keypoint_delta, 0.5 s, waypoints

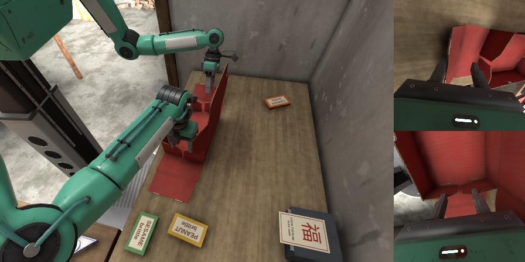R -69 551 379, 1 100 1, 95 -1 -32, 53. L 38 571 702, -11 92 -38, -28 -40 -87, 51. Base. Camera 633, -3 78 63, 100 3 0

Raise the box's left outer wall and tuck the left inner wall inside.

R499514498493499501502500498 L490497474510520528509501525 B500500500
